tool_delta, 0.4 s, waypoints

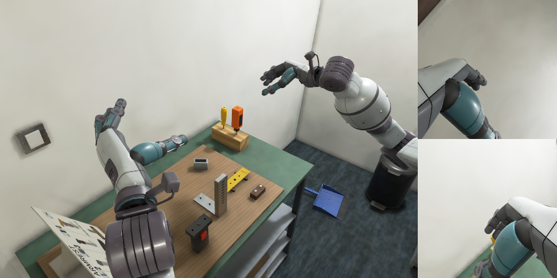R 195 498 969, -80 58 14, 12 -6 99, 63, tips 21 16 153, 30 101 155, 6 98 155. L -127 333 489, 32 12 94, 87 35 -34, 119, tips 21 13 152, 30 -130 154, 6 -130 154. Camera 968, -2 61 80, 100 3 0

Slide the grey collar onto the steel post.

R453501605500500500489t500511499i500491500m500497500 L501500500500500500500
